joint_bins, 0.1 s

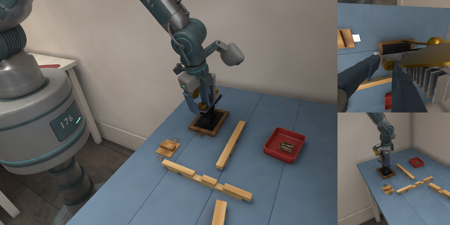R joints -6 49 95 25 31 23, 642 118 920, 10 23 -97, 61 75 25, 34. Torso joints 278. Base. Camera 733 -509 1340, -28 77 -58, 96 25 -12

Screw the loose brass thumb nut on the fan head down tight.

128 128 126 127 134 115 97 128 128 128 128
